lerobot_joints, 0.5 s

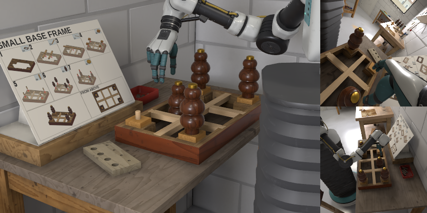R joints 18 47 101 83 -96 -57, 429 -355 171, 0 0 -100, 27 96 0, 83, tips 15 -3 124, 24 95 126, 7 96 125, -10 40 66, -21 39 59. Torso joints 404. Base. Camera 199 1011 566, 17 -93 -34, -98 -18 -1
{"j1.pos": 18.1, "j2.pos": 47.2, "j3.pos": 100.5, "j4.pos": 83.4, "j5.pos": -96.1, "j6.pos": -56.8, "grip.pos": 87, "thumb_x.pos": 15.1, "thumb_y.pos": -2.5, "thumb_z.pos": 124.1, "index_x.pos": 24.1, "index_y.pos": 95.5, "index_z.pos": 125.6, "middle_x.pos": 6.6, "middle_y.pos": 96.0, "middle_z.pos": 125.1, "ring_x.pos": -10.0, "ring_y.pos": 40.1, "ring_z.pos": 66.0, "little_x.pos": -21.1, "little_y.pos": 39.0, "little_z.pos": 59.4, "t1.pos": 404.4, "forward.pos": 0.0, "left.pos": 0.0, "turn_left.pos": 0.0}

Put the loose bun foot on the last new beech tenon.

{"j1.pos": 15.0, "j2.pos": 55.0, "j3.pos": 95.8, "j4.pos": 91.9, "j5.pos": -95.2, "j6.pos": -67.6, "grip.pos": 87, "thumb_x.pos": 15.3, "thumb_y.pos": -2.2, "thumb_z.pos": 124.3, "index_x.pos": 24.0, "index_y.pos": 95.6, "index_z.pos": 125.5, "middle_x.pos": 6.6, "middle_y.pos": 96.2, "middle_z.pos": 125.1, "ring_x.pos": -10.1, "ring_y.pos": 40.1, "ring_z.pos": 65.8, "little_x.pos": -20.8, "little_y.pos": 39.0, "little_z.pos": 59.6, "t1.pos": 404.4, "forward.pos": 0.1, "left.pos": 0.0, "turn_left.pos": 0.0}
